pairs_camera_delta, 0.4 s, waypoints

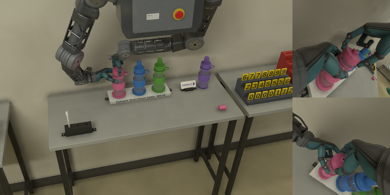R -164 -157 1834, -2 78 63, -36 -59 72, 53, tips 15 15 124, 24 83 126, 7 83 125, -10 43 56. L -166 -116 1870, 93 35 8, -16 61 -78, 60, tips 15 -9 125, 24 -84 125, 7 -84 125, -10 -42 57. Base. Camera 1213, 1 -79 -62

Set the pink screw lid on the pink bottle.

R: position x=-1 y=+1 z=-1 rotation rx=-0.5 ry=+22.5 rz=+17.3 grip=-15 thumb thumb_x=+1 thumb_y=+17 thumb_z=-2 index index_x=-1 index_y=-8 index_z=+0 middle middle_x=+0 middle_y=-9 middle_z=-1 ring ring_x=+0 ring_y=+0 ring_z=+0 | L: position x=+0 y=+0 z=+0 rotation rx=+0.1 ry=-0.1 rz=+0.0 grip=-15 thumb thumb_x=+3 thumb_y=-42 thumb_z=-10 index index_x=-2 index_y=+22 index_z=-3 middle middle_x=-1 middle_y=+21 middle_z=-5 ring ring_x=+0 ring_y=+0 ring_z=+0 | base forward=+0 left=+0 turn_left=+0.0
